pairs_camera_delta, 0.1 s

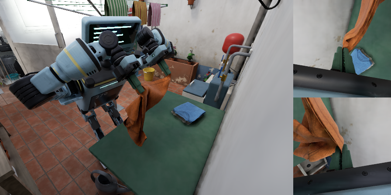R -26 -27 498, 55 83 3, 58 -36 -73, 3. L 104 -124 650, 55 84 3, -58 35 74, 3. Base. Camera 1409, 3 -84 -55

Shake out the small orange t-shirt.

R: position x=-3 y=-22 z=-11 rotation rx=+0.3 ry=-0.2 rz=+0.0 grip=-1 | L: position x=-3 y=-22 z=-10 rotation rx=+0.1 ry=-0.1 rz=+0.2 grip=+3 | base forward=+0 left=+0 turn_left=+0.0
